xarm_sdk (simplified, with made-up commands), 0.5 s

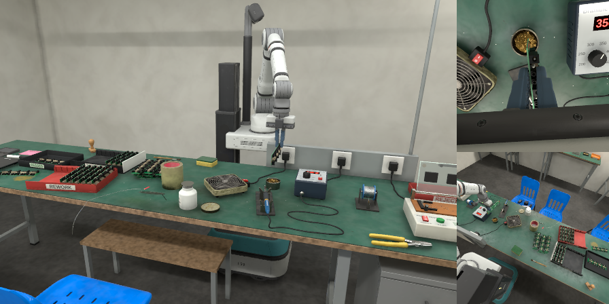R 221 -511 197, 0 -1 -100, 100 -3 0, 8. Base. Camera 386 -1829 569, -27 92 -30, 96 28 0
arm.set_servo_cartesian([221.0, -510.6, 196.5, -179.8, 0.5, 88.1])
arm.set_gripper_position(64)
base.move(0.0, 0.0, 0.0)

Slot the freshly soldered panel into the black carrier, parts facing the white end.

arm.set_servo_cartesian([222.1, -510.5, 196.4, -179.8, 0.6, 88.2])
arm.set_gripper_position(3)
base.move(-117.8, 0.6, -0.3)
